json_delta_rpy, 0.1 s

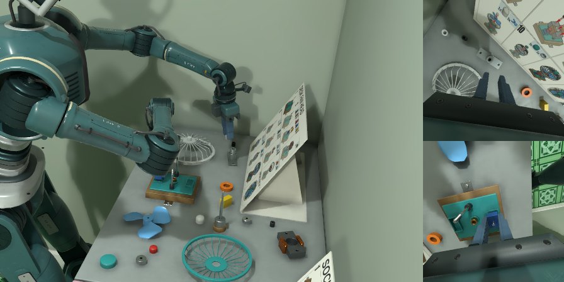R 356 90 56, 0 0 -100, -96 26 0, 21. L 584 239 112, 17 5 -98, 25 -97 0, 22. Base. Camera 274 -1269 882, 15 87 -46, 99 -13 8

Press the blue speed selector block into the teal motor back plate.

{"right": {"position": {"x": 0.1, "y": 0.0, "z": -2.9}, "grip": 0.00}}
